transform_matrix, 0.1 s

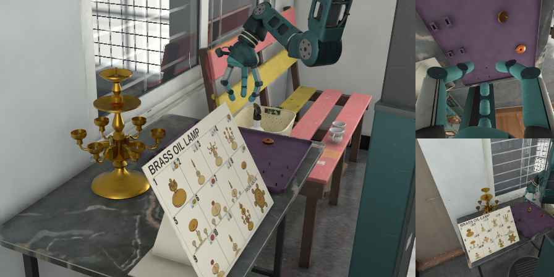R 384 -97 202, -6 4 -100, -59 -81 0, 46, tips 0 -31 153, 28 16 153, -27 16 153. Base. Camera -355 1245 718, 49 -77 -40, -84 -55 3
matrix: 0.804 -0.591 -0.063 0.384 -0.589 -0.807 0.040 -0.097 -0.075 0.005 -0.997 0.202; gripper: 0.046; thumb: 0.000 -0.031 0.153; index: 0.028 0.016 0.153; middle: -0.027 0.016 0.153
base: 0.000 0.000 0.000

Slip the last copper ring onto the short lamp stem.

matrix: 0.618 -0.785 -0.042 0.373 -0.785 -0.619 0.030 -0.145 -0.049 0.014 -0.999 0.158; gripper: 0.047; index: 0.027 0.016 0.153; middle: -0.028 0.016 0.153
